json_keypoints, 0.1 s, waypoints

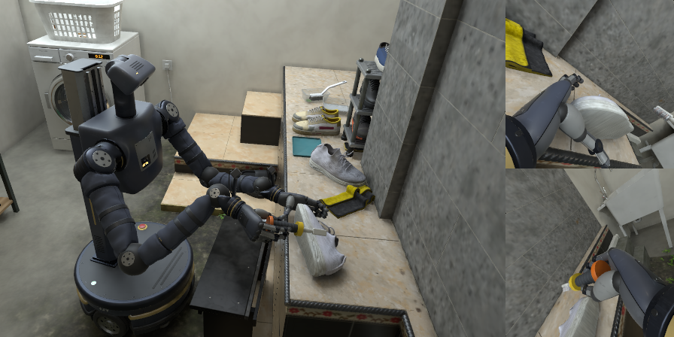R 710 -248 864, 91 33 -25, 35 -94 4, 19, tips 15 29 125, 24 63 126, 6 61 125, -10 41 62, -22 40 56. L 745 -21 739, 51 -85 -14, -86 -51 -3, 96, tips 15 36 108, 21 -129 107, 4 -129 109, -12 -128 107, -31 -124 85. Base. Camera 827 -1069 1564, -22 82 -53, 95 30 6
{"right": {"points": [601.1, -287.9, 894.1, 703.5, -230.3, 863.0, 717.0, -266.4, 864.4], "thumb": [14.8, 28.8, 124.6], "index": [24.1, 63.4, 126.0], "middle": [6.2, 61.4, 125.1], "ring": [-9.7, 40.8, 62.0], "little": [-21.6, 40.1, 56.4]}, "left": {"points": [683.8, 81.4, 755.9, 694.9, -50.1, 737.5, 794.7, 8.9, 741.2], "thumb": [15.2, 35.6, 107.6], "index": [21.3, -129.1, 107.4], "middle": [3.5, -129.0, 109.0], "ring": [-12.2, -127.6, 107.0], "little": [-30.8, -123.7, 85.1]}, "base": [0.0, 0.0, 0.000]}

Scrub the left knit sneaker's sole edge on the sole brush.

{"right": {"points": [601.4, -288.6, 895.1, 706.1, -237.7, 863.7, 714.1, -258.9, 864.2], "thumb": [15.8, 31.8, 123.6], "index": [22.9, 59.4, 125.0], "middle": [6.2, 61.5, 125.1], "ring": [-9.7, 40.8, 63.0], "little": [-21.4, 40.2, 56.5]}, "left": {"points": [661.7, 120.6, 789.3, 672.8, -10.9, 771.0, 772.6, 48.1, 774.7], "thumb": [14.6, 36.6, 105.5], "index": [21.3, -129.7, 106.9], "middle": [3.6, -130.7, 107.9], "ring": [-12.4, -131.0, 104.5], "little": [-30.9, -125.2, 82.8]}, "base": [-0.1, 0.0, 0.000]}
